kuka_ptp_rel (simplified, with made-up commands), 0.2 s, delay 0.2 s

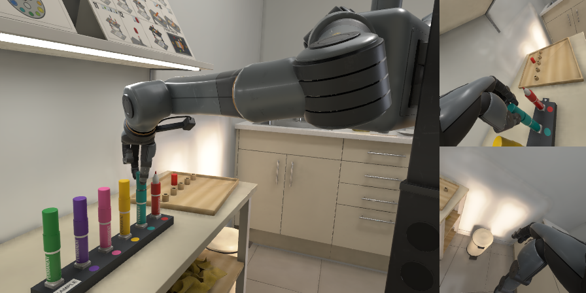R joints 48 146 -79 130 -48 22 159, 380 -424 282, 0 -1 -100, 100 -1 0, 96, tips 17 -13 122, 29 106 123, 6 107 125, -18 107 121. L joints -48 61 29 129 80 -42 -18, 392 439 151, 14 -5 -99, -92 36 -15, 14, tips 17 -32 123, 25 -63 125, 6 -62 124, -14 -43 56. Torso joints 686. Base. Camera -230 814 358, 69 -70 -18, -71 -71 4

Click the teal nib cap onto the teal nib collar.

R: PTP_REL {A1 -0.41, A2 -0.10, A3 0.57, A4 0.00, A5 -0.16, A6 -0.03, A7 0.48}
L: PTP_REL {A1 0.37, A2 -0.06, A3 -1.11, A4 -0.56, A5 -0.34, A6 0.57, A7 -0.34}
L: GRIP(0.4)
L: SET_thumb({thumb_x 0.0, thumb_y -3.1, thumb_z -1.1})
L: SET_index({index_x 0.0, index_y 1.9, index_z -1.0})
L: SET_middle({middle_x 0.0, middle_y 1.0, middle_z -0.2})
